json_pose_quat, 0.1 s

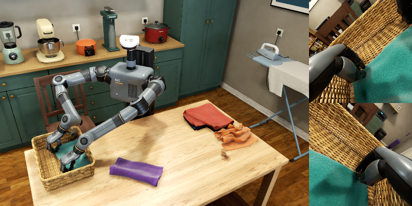R 614 -265 793, 6 -5 -100, 79 -61 8, 1, tips 17 39 123, 24 57 124, 6 57 124, -14 58 121. L 709 -91 791, 6 -4 -100, -78 62 -7, 4, tips 17 -36 124, 24 -57 124, 6 -57 124, -14 -57 120. Base. Camera 1532 722 1915, -80 -29 -53, -36 93 3
{"right": {"position": [0.614, -0.265, 0.793], "rotation": [0.036, 0.897, 0.440, 0.014], "gripper": 0.001, "thumb": [0.017, 0.039, 0.123], "index": [0.024, 0.057, 0.124], "middle": [0.006, 0.057, 0.124], "ring": [-0.014, 0.058, 0.121]}, "left": {"position": [0.709, -0.091, 0.791], "rotation": [0.020, -0.437, 0.899, -0.031], "gripper": 0.004, "thumb": [0.017, -0.036, 0.124], "index": [0.024, -0.057, 0.124], "middle": [0.006, -0.057, 0.124], "ring": [-0.014, -0.057, 0.120]}, "base": [0.000, 0.000, 0.000]}

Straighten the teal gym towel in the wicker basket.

{"right": {"position": [0.614, -0.265, 0.788], "rotation": [0.036, 0.897, 0.440, 0.015], "gripper": 0.004, "thumb": [0.017, 0.037, 0.123]}, "left": {"position": [0.709, -0.091, 0.786], "rotation": [0.020, -0.437, 0.899, -0.032], "thumb": [0.017, -0.037, 0.124], "middle": [0.006, -0.058, 0.125], "ring": [-0.013, -0.058, 0.120]}}
